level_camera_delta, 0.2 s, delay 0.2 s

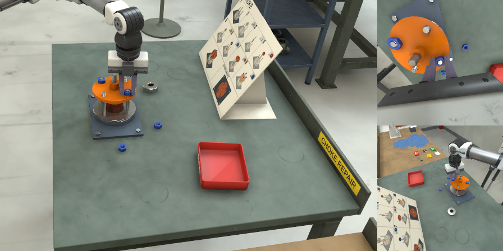R -106 775 1113, 0 100 0, 99 0 10, 21. Base. Camera 896, 6 62 78, 100 -10 0

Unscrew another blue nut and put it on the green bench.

R501500499500391500479
